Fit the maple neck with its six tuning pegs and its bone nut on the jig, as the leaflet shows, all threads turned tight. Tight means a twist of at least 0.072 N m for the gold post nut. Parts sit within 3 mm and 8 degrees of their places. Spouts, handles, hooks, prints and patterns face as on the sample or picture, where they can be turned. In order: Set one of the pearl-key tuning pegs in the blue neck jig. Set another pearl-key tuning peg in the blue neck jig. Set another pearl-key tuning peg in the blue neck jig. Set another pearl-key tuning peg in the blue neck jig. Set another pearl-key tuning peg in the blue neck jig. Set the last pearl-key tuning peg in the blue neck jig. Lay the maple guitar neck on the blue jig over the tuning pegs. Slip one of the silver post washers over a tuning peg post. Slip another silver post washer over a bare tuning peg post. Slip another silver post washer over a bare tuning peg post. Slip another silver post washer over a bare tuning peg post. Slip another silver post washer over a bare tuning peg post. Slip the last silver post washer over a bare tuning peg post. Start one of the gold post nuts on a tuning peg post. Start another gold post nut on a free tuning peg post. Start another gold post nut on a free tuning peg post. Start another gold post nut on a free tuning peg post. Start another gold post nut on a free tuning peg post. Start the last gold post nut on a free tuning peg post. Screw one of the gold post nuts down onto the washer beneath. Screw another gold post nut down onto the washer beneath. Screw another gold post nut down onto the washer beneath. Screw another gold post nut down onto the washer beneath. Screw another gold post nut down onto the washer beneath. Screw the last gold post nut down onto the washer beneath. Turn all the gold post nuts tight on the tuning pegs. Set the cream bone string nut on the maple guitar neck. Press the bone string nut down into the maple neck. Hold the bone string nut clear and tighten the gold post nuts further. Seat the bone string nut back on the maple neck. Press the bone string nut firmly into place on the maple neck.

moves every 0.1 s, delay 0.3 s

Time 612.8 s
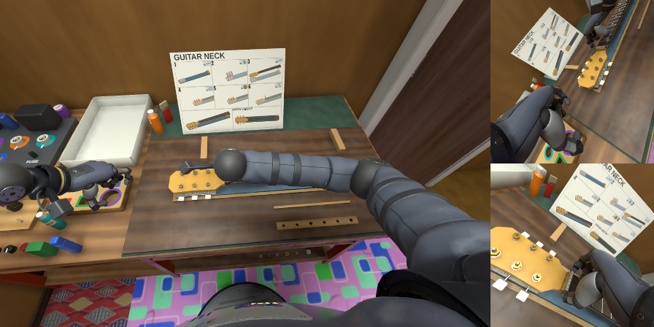C553 R486639343499600500494500600024t515519624i515573625m506543568r490541561l479540555e569597310 L415622318500600500448500415037t515489612i515418613m507457574r490460566l478461559e360552234 E491554

R500500500
R500500500
hold
hold
hold
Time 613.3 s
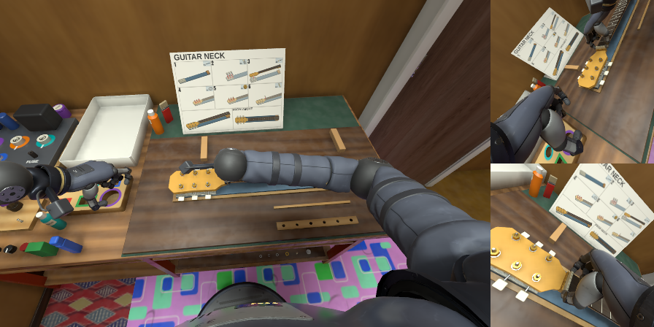C553 R486638343499600500494500600024t515519624i515573625m506543568r490541561l479540555e569597310 L415622318500600500448500415037t515489612i515418613m507457574r490460566l478461559e360552234 E491554

R500498500t500508499i501492499
R501494500t501513498i502487498m500501498r500501498l500500498e500494504
R500492500t501515497i502486497m500500497r500500497
R500494500t501516497i502486497m500500497r500501497l500501498
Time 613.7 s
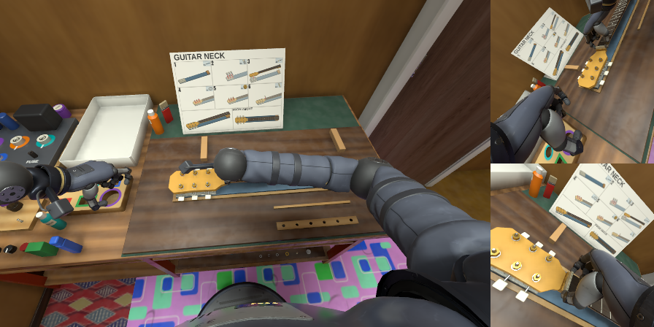C553 R486638343499600500494500600024t515519624i515573625m506543568r490541561l479540555e569597311 L415622318500600500448500415037t515489612i515418613m507457574r490460566l478461559e360552234 E491554

R500496500m500500497l500501498
Rt501515497r499501498l500501498
Rm500501498
hold
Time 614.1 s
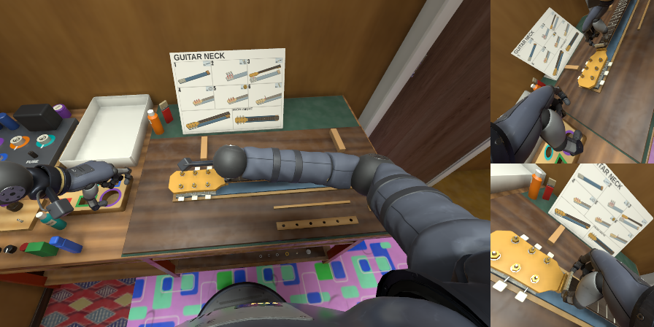C553 R486635343499600500494500600023t515520624i516572625m506544565r490541558l478541553e569595312 L415622318500600500448500415037t515489612i515418613m507457574r490460566l478461559e360552234 E491554

hold
R499505500t502519496i502481496r500501499
R499508500t502520495i502480495
R499508500t502521495
R500506501
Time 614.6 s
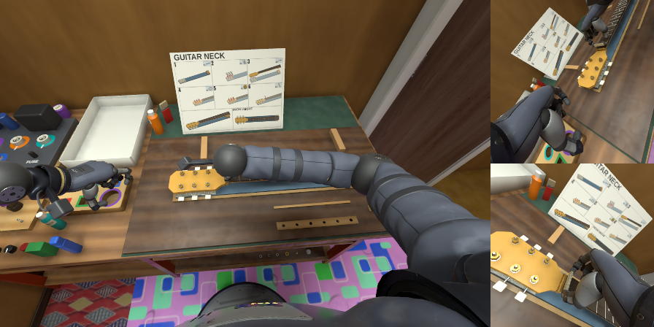C553 R486635343499600500494500600024t515520624i516572625m506545563r490542557l478542551e569595312 L415622318500600500448500415037t515489612i515418613m507457574r490460566l478461559e360552234 E491554

R500504500
R501502500
hold
R501501500
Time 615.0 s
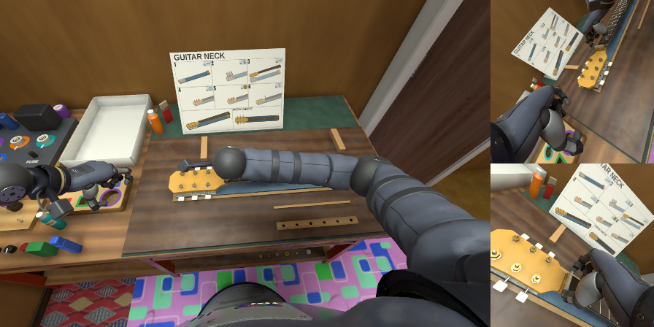C553 R486637343499600500494500600023t515520624i516572625m506545563r490543556l478542551e569596311 L415622318500600500448500415037t515489612i515418613m507457574r490460566l478461559e360552234 E491554

R501502500
hold
R500503500
hold
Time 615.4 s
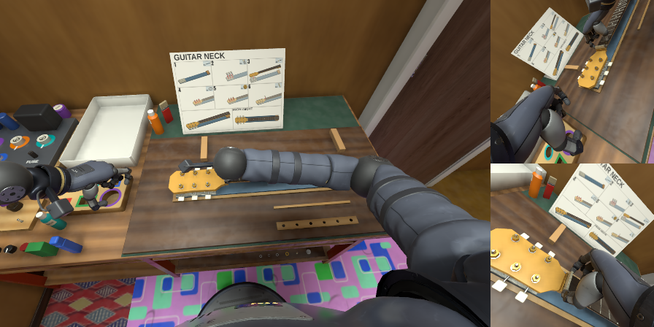C553 R486638343499600500494500600023t515520624i516572625m506545563r490543556l478542551e569596311 L415622318500600500448500415037t515489612i515418613m507457574r490460566l478461559e360552234 E491554

R500503500
R500503500
hold
hold
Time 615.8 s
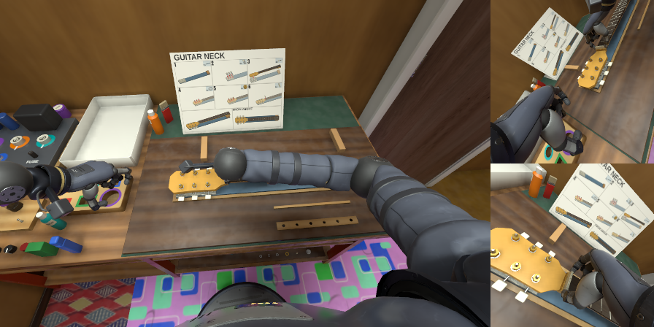C553 R486638343499600500494500600023t515520624i516572625m506545563r490543556l478542551e569596311 L415622318500600500448500415037t515489612i515418613m507457574r490460566l478461559e360552234 E491554

hold
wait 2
R500502500
hold
R501501499
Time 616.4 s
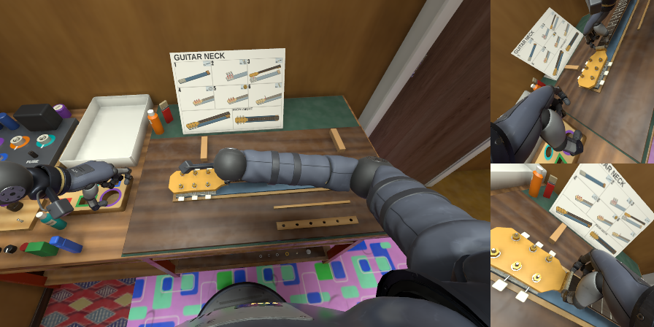C553 R486639343499600500494500600023t516520624i516572625m506545563r490543556l478542551e569596311 L415622318500600500448500415037t515489612i515418613m507457574r490460566l478461559e360552234 E491554

R501501499
hold
R500502499
hold
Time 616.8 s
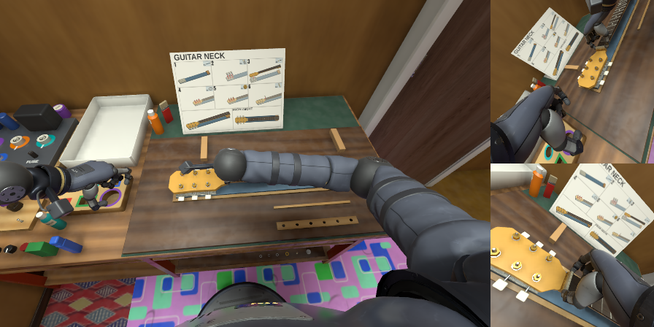C553 R486639343499600500494500600023t516520624i516572625m506545563r490543556l478542551e569596311 L415622318500600500448500415037t515489612i515418613m507457574r490460566l478461559e360552234 E491554

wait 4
R500501499
hold
hold
R501501499t501510498i501490498
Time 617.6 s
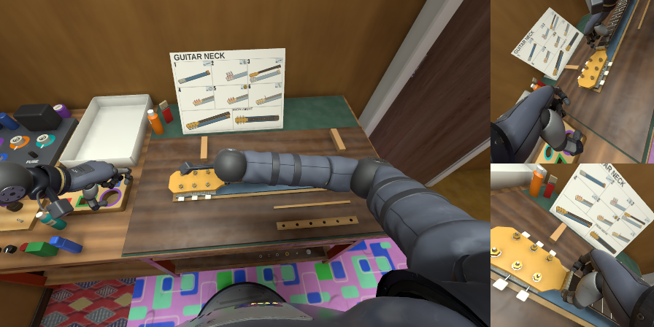C553 R486639342499600500494500600023t516520624i516572625m506545563r490543556l478542551e569596311 L415622318500600500448500415037t515489612i515418613m507457574r490460566l478461559e360552234 E491554

Rt501500500i500499500
Rt500498500i500501500
Rt500497500i500502500
Rt500496500i500503500
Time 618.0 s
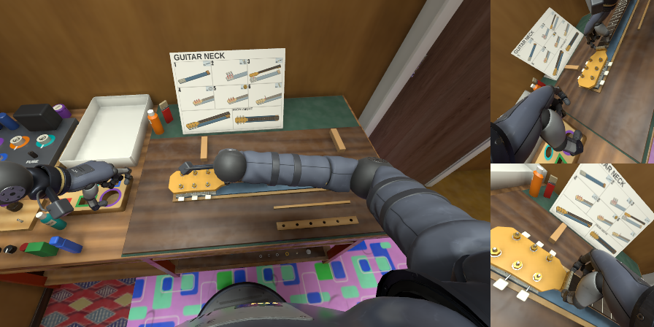C553 R486639342499600500494500600024t516520624i516573625m506545563r490543556l478542551e569596310 L415622318500600500448500415037t515489612i515418613m507457574r490460566l478461559e360552234 E491554

Rt500493500i500507500m500499503r500499502l500499501
Rm500500506r500497503l500500503
Rt499497500m500500506r500498506l500499503
Rm500500506r500499504l501497504
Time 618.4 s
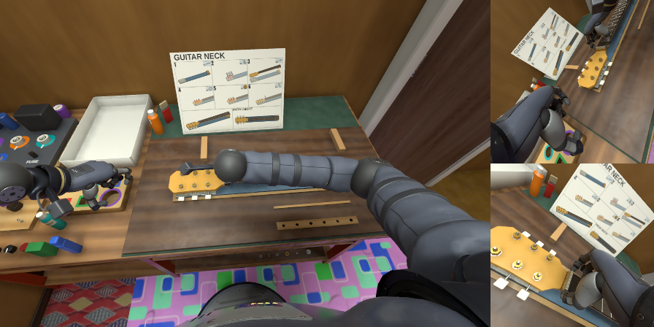C553 R486639342499600500494500600031t516515624i516578626m506544564r490542556l478541551e569597310 L415622318500600500448500415037t515489612i515418613m507457574r490460566l478461559e360552234 E491554

Rm500499505l501498504
Rm500499504r500500502l501499503
R500500500r500500502
Rr500500502l500500502
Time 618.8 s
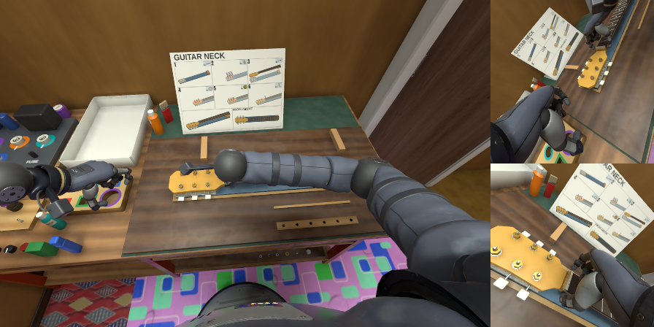C553 R486639342499600500494500600036t515512624i516582626m506544571r490540562l478539556e569597310 L415622318500600500448500415037t515489612i515418613m507457574r490460566l478461559e360552234 E491554

Rr500500502
R500499500r500500502
R500496500r500500502
R500492500
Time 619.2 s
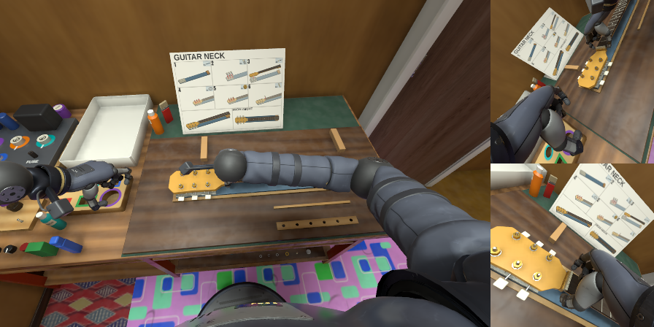C553 R486639342499600500494500600036t515512624i516582626m506543574r490540564l478539558e569596311 L415622318500600500448500415037t515489612i515418613m507457574r490460566l478461559e360552234 E491554

R500487500
R500486500
R500490500
R500495500
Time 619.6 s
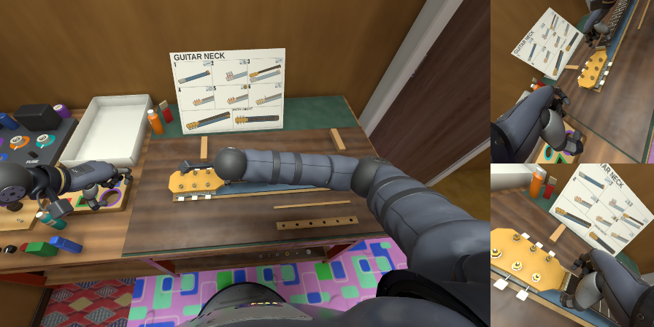C553 R486636342499600500494500600036t515512624i516582626m506543574r490540566l478539559e569595311 L415622318500600500448500415037t515489612i515418613m507457574r490460566l478461559e360552234 E491554

R500498500
hold
hold
hold
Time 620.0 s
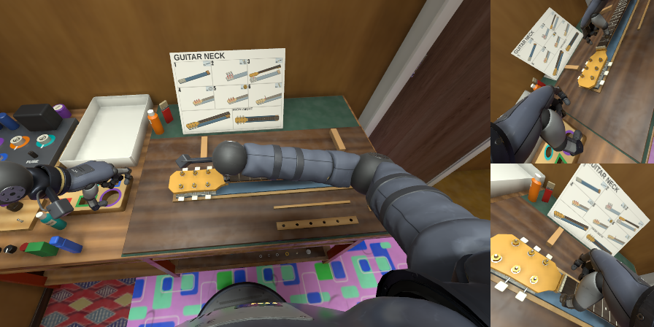C553 R486632342499600500494500600036t515512624i516582626m506543574r490540566l478539559e569594312 L415622318500600500448500415037t515489612i515418613m507457574r490460566l478461559e360552234 E491554

Rt505502501i500503500m500500502
Rt529516499i501519497m499503518r500499505l501500502
Rt550540487i505541488m498528545r498509535l500499514
Rt548560469i508550477m497579543r494552553l492522540
Rt519569456i509535480m499598512r492596529l482565536
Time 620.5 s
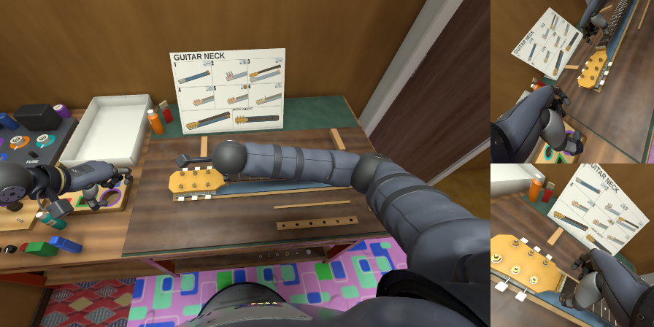C553 R486632342499600500494500600035t525516625i516588625m506543579r490540567l479539560e569594312 L415622318500600500448500415037t515489612i515418613m507457574r490460566l478461559e360552234 E491554

Rt490555461m500579481r493587499l479577512
Rt484530479i503508492r499548482l487557488
Rt492509494i500501499m501509492r501513491l497521487
Rt497493506i494480516m500481513r502494504l500504496
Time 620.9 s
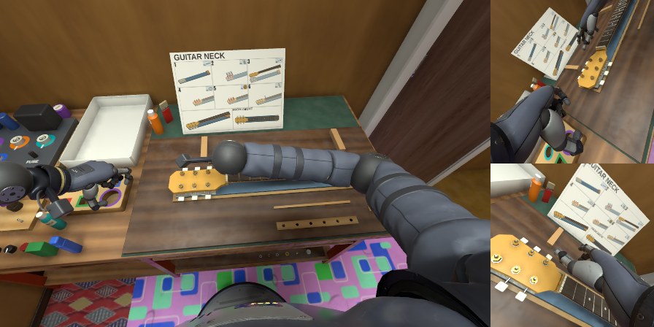C553 R486632342499600500494500600033t569592582i525637603m504641613r482625613l462596603e569594312 L415622318500600500448500415037t515489612i515418613m507457574r490460566l478461559e360552234 E491554

Rt493479513i491446528m499433520r503454516l503482510
Rt482465512i492421521m501402489r506414496l512441509
Rt471457501i497435507m503420454r506417458l517425480
Rt473464493r504453452l513446462
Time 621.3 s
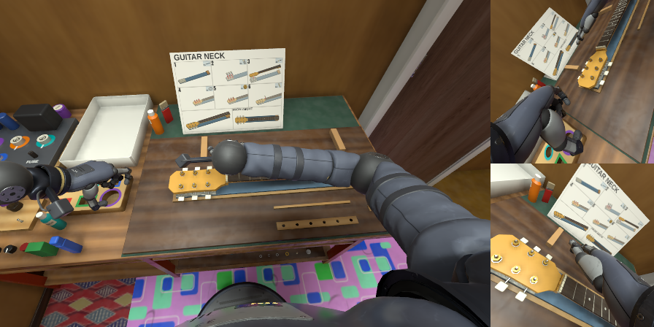C553 R486632342499600500494500600001t554588586i518604624m503603625r485606619l461606598e569594312 L415622318500600500448500415037t515489612i515418613m507457574r490460566l478461559e360552234 E491554

Rt481479493l509481463
Rt492491496i500496499m500499494r501499492l503498486
Rt496495498i500496499r500500494l501500494
R500501500501500500500i501496499l500501497
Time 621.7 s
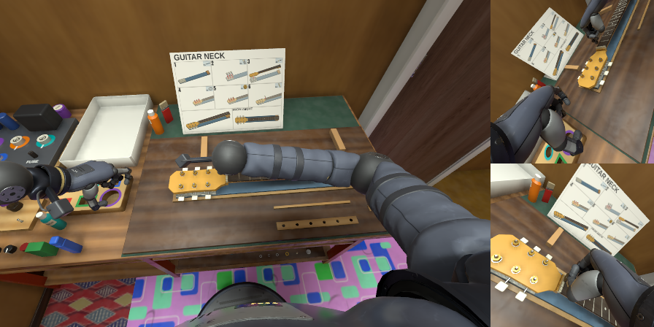C553 R486632342499600500494500600000t525549582i517553626m506544576r490540572l477538566e569594312 L415622318500600500448500415037t515489612i515418613m507457574r490460566l478461559e360552234 E491554

R501502499504500501500i501496499
R501503498508500503500e507501498
R502504498512500504500i500499500
R502505498515500505500
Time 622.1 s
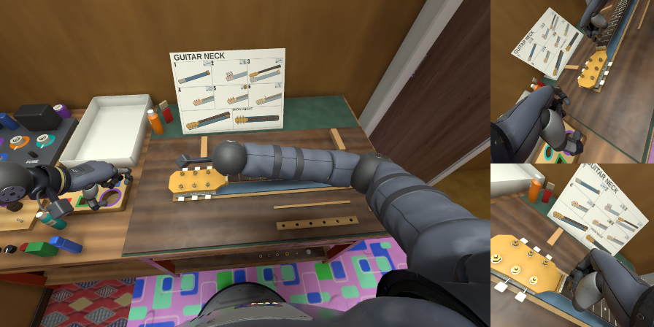C553 R486632342498600504494495600000t522544580i517548625m506543575r490540567l477539560e569595312 L415622318500600500448500415037t515489612i515418613m507457574r490460566l478461559e360552234 E491554

R502506497515500506500
R502505497513500505500
R501504498510500504500
R500503499506500502500
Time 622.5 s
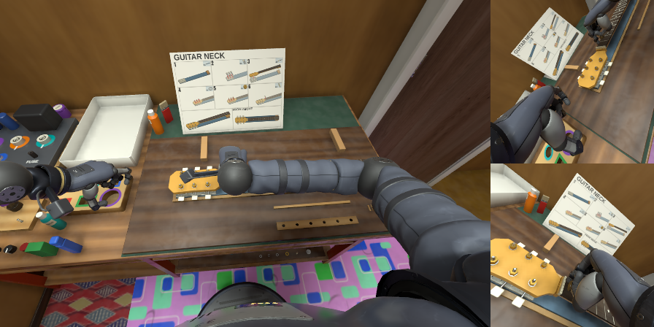C553 R487633342491596525495474597000t522544580i517547624m506543575r490540567l477539560e573597309 L415622318500600500448500415037t515489612i515418613m507457574r490460566l478461559e360552234 E491554

hold
hold
hold
R500503500
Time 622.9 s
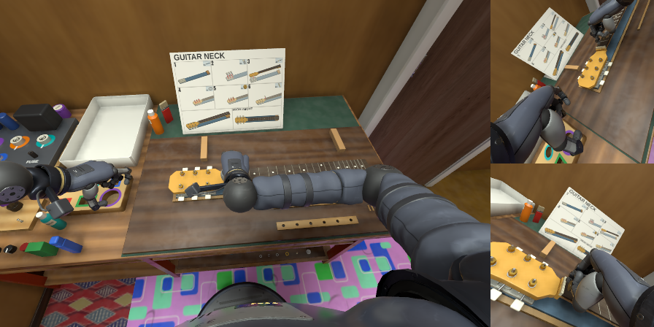C553 R487634342489594532495467594000t522544580i517547624m506543575r490540567l477539560e575599307 L415622318500600500448500415037t515489612i515418613m507457574r490460566l478461559e360552234 E491554

R500505500
R500506500
R500505500
R501505500
R501505500
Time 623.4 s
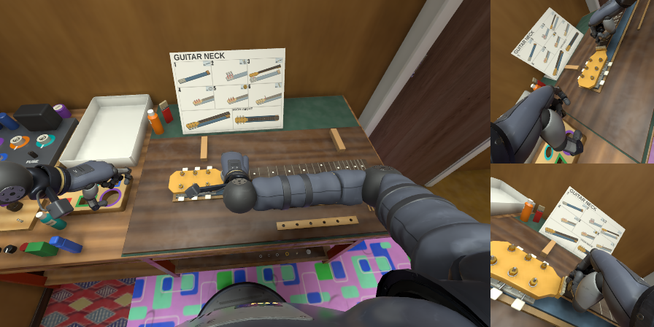C553 R487635342489594532495467594000t522544580i517547624m506543575r490540567l477539560e575600307 L415622318500600500448500415037t515489612i515418613m507457574r490460566l478461559e360552234 E491554

R501505500
R500506500
R500509500500500500500e500500500
R500512499e500500499
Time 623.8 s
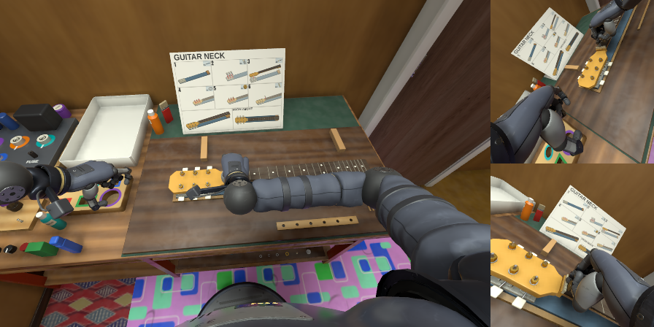C553 R487636342488594532495467594000t522544580i517547624m506543575r490540567l477539560e575600306 L415622318500600500448500415037t515489612i515418613m507457574r490460566l478461559e360552234 E491554

R500514500i500501500e500502498
R500516500e500504497
R500517501i499501501e500504498
R500518500i500501500
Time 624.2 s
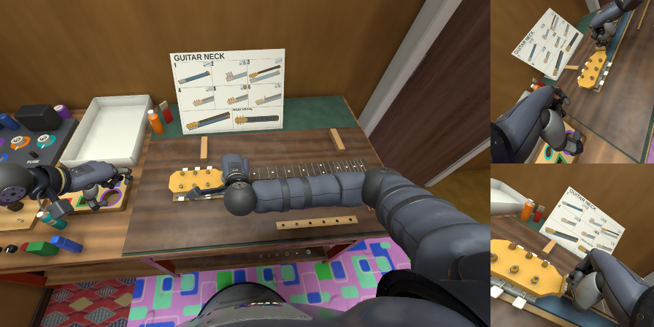C553 R486637343487593534496465594000t522544580i517547624m506543575r490540567l477539560e575600307 L415622318500600501448501415037t515489612i515418613m507457574r490460566l478461559e360552235 E491554

Ri499502501
Ri500499500
Ri500498499
Ri500499500
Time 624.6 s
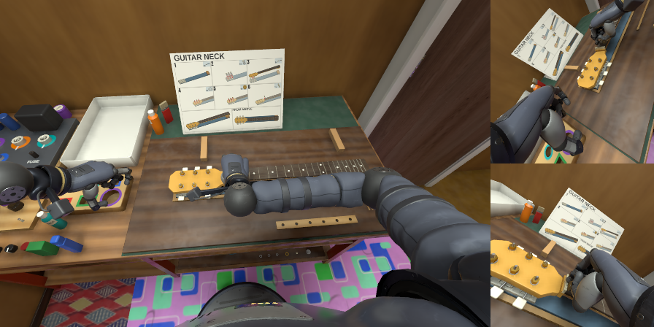C553 R486637343487593535496464593000t522544580i517549625m506543575r490540567l477539560e574600307 L415622318500600501448501415037t515489612i515418613m507457574r490460566l478461559e359552235 E491554

R501518502
Ri499502501
R501517501
R501513501i500501500
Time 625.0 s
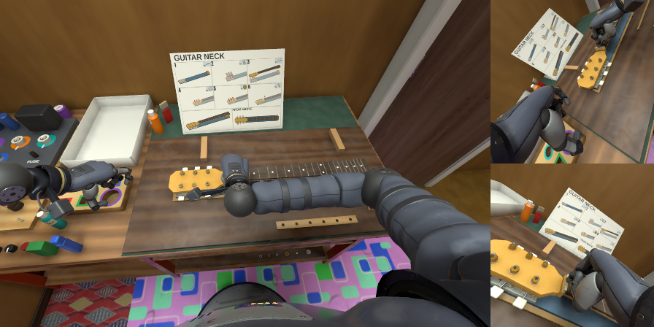C553 R486637343487593535496464593000t522544580i517548625m506543575r490540567l477539560e575600307 L415622318500600501448501415037t515489612i515418613m507457574r490460566l478461559e359552235 E491554

R501507502i500499500
R500501503
R500496502496500498500i501496499
R500493502491500497500i500498499
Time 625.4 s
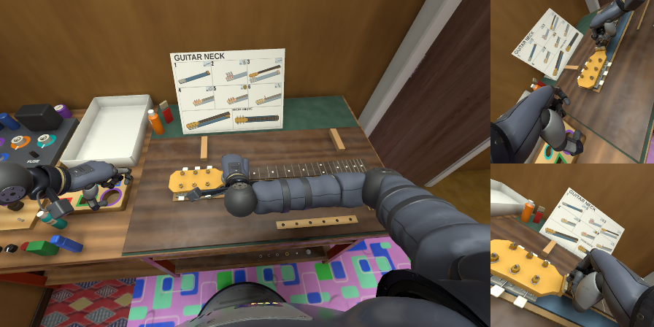C553 R486636342488593534496466594000t522544580i517550625m506543575r490540567l477539560e575600307 L415622318500600501448501415037t515489612i515418613m507457574r490460566l478461559e360552234 E491554

R499492503487500495500i500499500
R498493503484500494500i500501500e489487512
R497494503483500494500i500502501e488487512
R498496503486500495500e490490509
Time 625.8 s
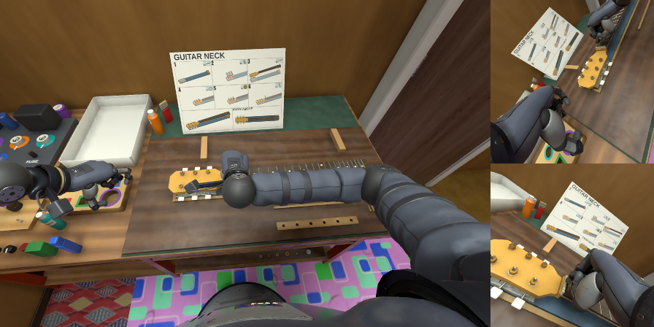C553 R487634342492597522495477597000t522544580i518545624m506543575r490540567l477539560e573598309 L415622318500600500448500415037t515489612i515418613m507457574r490460566l478461559e360552234 E491554

R499498502490500496500
R500499501495500498500i499502501
hold
hold
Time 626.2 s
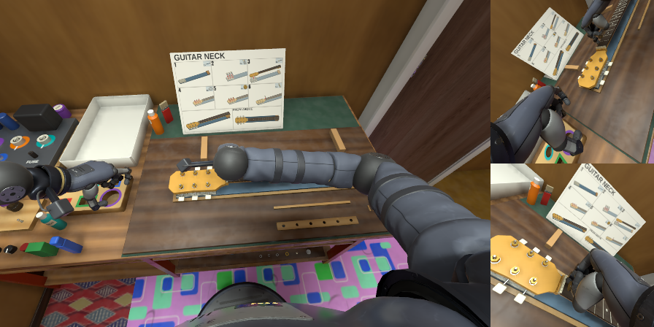C553 R486632343499600502494498600000t522544580i518547624m506543575r490540567l477539560e569594312 L415622318500600500448500415037t515489612i515418613m507457574r490460566l478461559e360552234 E491554

R500501500
hold
Rt499501508i499508502
Rt498492529i498527504
Rt495468542i498545502l501500500
Rt495449533i499546497
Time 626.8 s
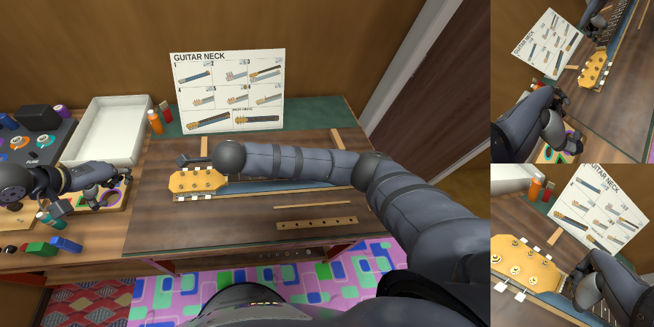C553 R486632343500600500494500600000t521544582i517550625m506543575r490540567l477539560e569594313 L415622318500600500448500415037t515489612i515418613m507457574r490460566l478461559e360552234 E491554

Rt496455514i500531495l501500500
Rt498473499
hold
Rt500496499
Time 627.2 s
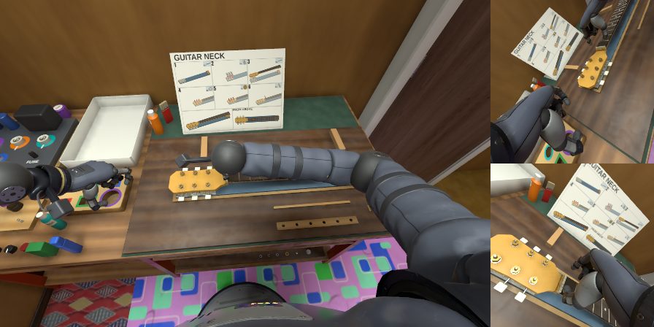C553 R486632343500600500494500600059t516498625i515601625m506543575r490540567l478539560e569594313 L415622318500600500448500415037t515489612i515418613m507457574r490460566l478461559e360552234 E491554

Rt500506501i500496501
R500503500t500516501i500489501
R500505500i500489501
R501505500t500511500i500487500
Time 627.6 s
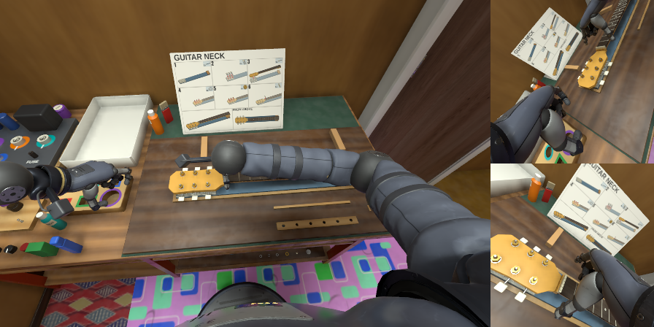C553 R486632343500600500494500600069t515490623i515604624m506543575r490540567l479539560e569594313 L415622318500600500448500415037t515489612i515418613m507457574r490460566l478461559e360552234 E491554

R501505500t500505500i500487500
R500506500t500507500i500494500
R500507500t500506500i500494500
R500507499t500505500i500496500m500500498r500501499l500500499
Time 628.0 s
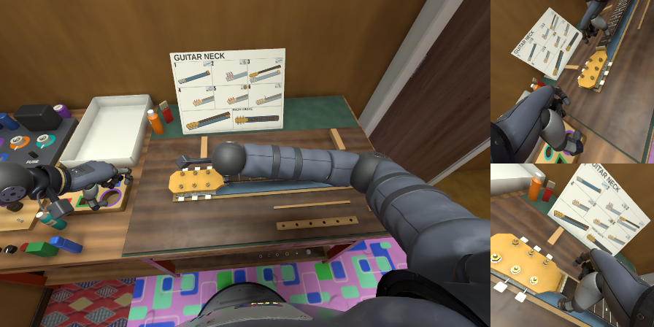C553 R486633343500600500494500600044t515506624i515587625m506543575r490540567l479539560e569594312 L415622318500600500448500415037t515489612i515418613m507457574r490460566l478461559e360552234 E491554

R500507499t500502500i500497500m500500499l501500500
R500506500t500503500i500496500r500500499l500500499
R500506500t500499500i500500501m500500501r500500501l501500500
R501505500t500499500i500501500
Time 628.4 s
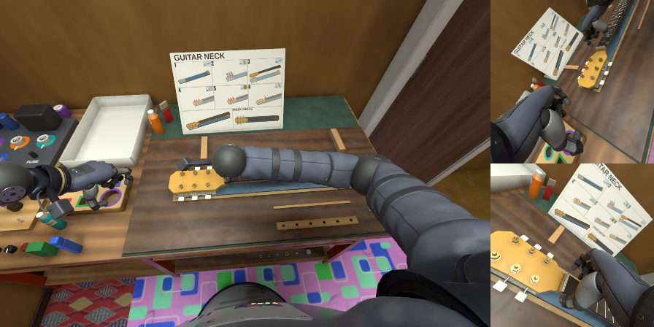C553 R486636342500600500494500600035t515512624i515581625m506543574r490540566l478539559e569595311 L415622318500600500448500415037t515489612i515418613m507457574r490460566l478461559e360552234 E491554

R501505500t500499500l500500501
R500504500
R500504500
R500503500r500500499
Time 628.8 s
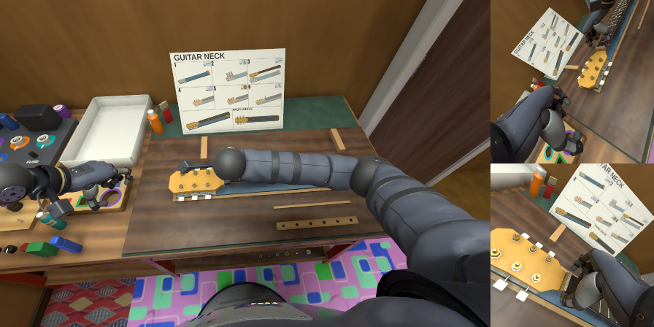C553 R486638343500600500494499600035t515512624i515581625m506543574r490540566l479539559e569596311 L415622318500600500448500415037t515489612i515418613m507457574r490460566l478461559e360552234 E491554

hold
hold
Rt500505500i500495500
hold
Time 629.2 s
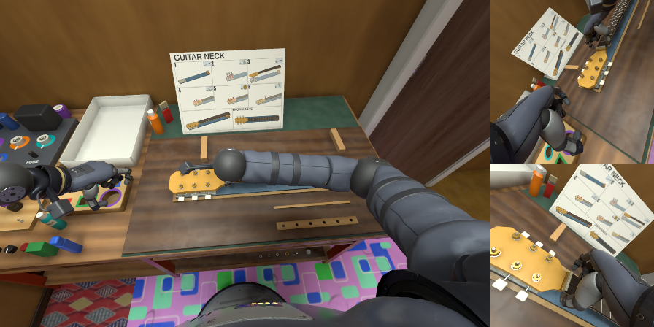C553 R486639343500600500494500600035t515512624i515582625m506543574r490540566l478539560e569596311 L415622318500600500448500415037t515489612i515418613m507457574r490460566l478461559e360552234 E491554

Ri500495500
Rt500504500i500495500
Rt500504500i500495500
Rt500504500i500496500
Rt500501500i500499500
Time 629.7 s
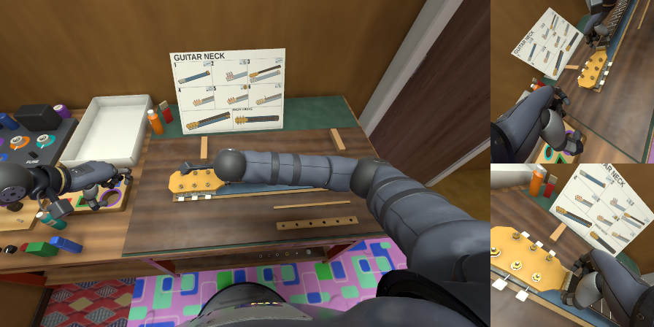C553 R486639343500600500494500600028t515517624i515576625m506543574r490540566l478539560e569596311 L415622318500600500448500415037t515489612i515418613m507457574r490460566l478461559e360552234 E491554

Rt500503499i500496499m500500498r500500498l500500498
Rm500500497r500500497
Rt500505499i500495499m500500497r500500497l501500497
Rm500500497r500500497
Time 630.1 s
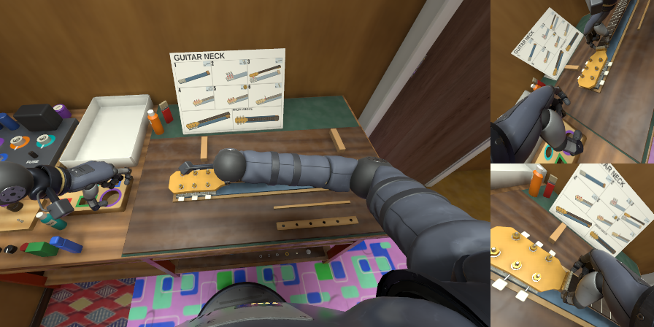C553 R486639343500600500494500600025t515518625i515574625m506543574r490540566l478539560e569596311 L415622318500600500448500415037t515489612i515418613m507457574r490460566l478461559e360552234 E491554

Ri501496500m500500497r500501498l501501498
Rl500501498
hold
hold
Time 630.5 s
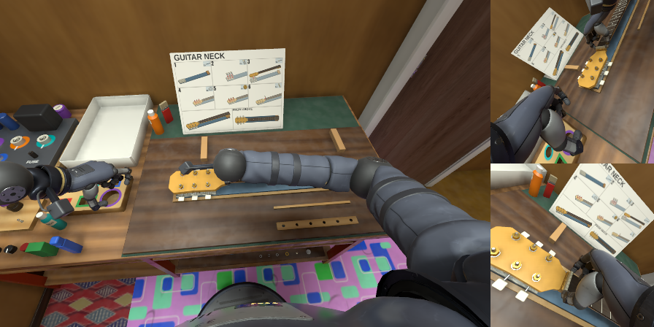C553 R486639343500600500494500600025t515519624i515573625m506544570r490541562l479540556e569596311 L415622318500600500448500415037t515489612i515418613m507457574r490460566l478461559e360552234 E491554

hold
R500500500
hold
R500499500
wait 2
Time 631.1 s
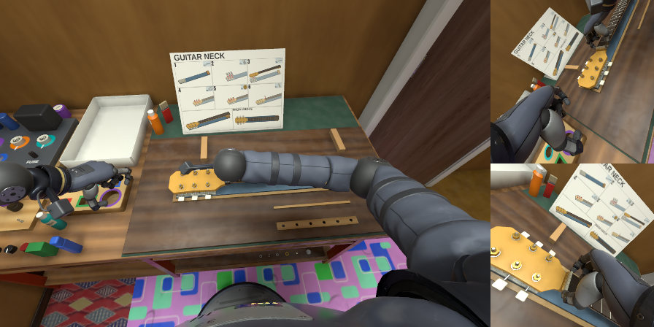C553 R486639343500600500494500600024t515519624i515573625m506543569r490541561l479540555e569596311 L415622318500600500448500415037t515489612i515418613m507457574r490460566l478461559e360552234 E491554

hold
hold
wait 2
R500500500
hold
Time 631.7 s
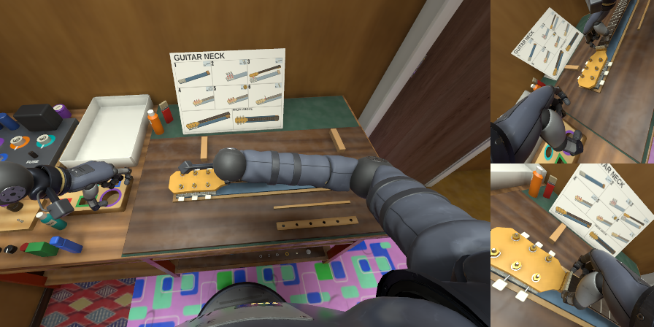C553 R486638343500600500494500600024t515519624i515573625m506543569r490541561l479540555e569596311 L415622318500600500448500415037t515489612i515418613m507457574r490460566l478461559e360552234 E491554

hold
hold
R500496500t501508499i500492498m500500499r500500499 L504503502t501492494i501508494
R501491500t502513498i501487497m500501498r500501498l500500498 L509505506500501500500t502488494i502512494
